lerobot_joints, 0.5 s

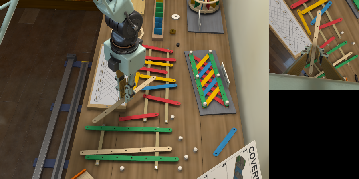R joints -51 35 119 3 25 -1, 444 518 94, -1 2 -100, 76 -65 -2, 17. Torso joints 154. Camera 554 -377 1079, -6 68 -73, 100 8 0
{"j1.pos": -50.7, "j2.pos": 35.4, "j3.pos": 118.7, "j4.pos": 3.1, "j5.pos": 25.3, "j6.pos": -1.3, "grip.pos": 10, "t1.pos": 154.4}

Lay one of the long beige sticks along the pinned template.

{"j1.pos": -56.9, "j2.pos": 39.1, "j3.pos": 109.0, "j4.pos": 1.5, "j5.pos": 31.6, "j6.pos": -16.5, "grip.pos": 9, "t1.pos": 154.4}
